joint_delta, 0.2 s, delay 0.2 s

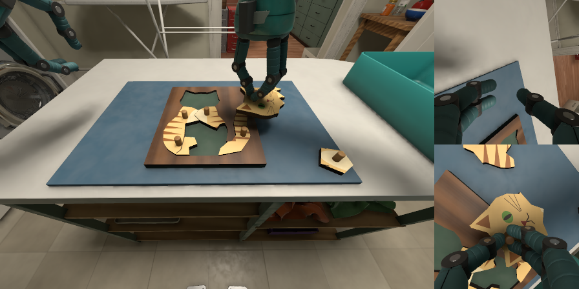R joints 78 35 -64 93 -106 98 25, 457 -76 86, -3 -10 -99, -70 -71 9, 1, tips 0 -10 145, 12 8 147, -12 8 147. L joints 59 80 -57 126 -134 66 53, 499 286 141, 60 1 -80, 76 -30 57, 26, tips 0 22 146, 12 -21 147, -12 -21 147. Torso joints 473. Base. Head 0 50. Camera 185 0 239, 64 0 -77, 0 -100 0

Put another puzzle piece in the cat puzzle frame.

R542358534265480493860499t500504499i500496498m500496499 L500500500500500499500501t500500500i500500500m500499500
